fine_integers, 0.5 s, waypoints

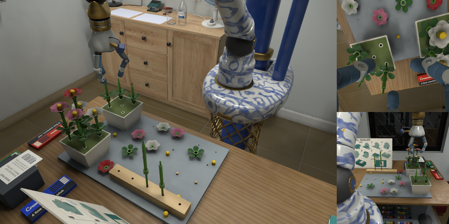R 477 -286 1050, 0 -1 -100, 73 -68 1, 54, tips 0 -35 147, 31 17 147, -30 18 147. Base. Camera 968 263 1426, -67 -44 -60, -54 84 -1
47744,-28641,104966,28730,12503,-70,5446,0,-3522,14677,3065,1736,14691,-3033,1795,14650,0,0,0

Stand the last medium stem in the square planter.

55961,-11649,104568,30964,5376,-66,5407,0,-3442,14673,3004,1683,14686,-3028,1789,14644,-4,-1,0
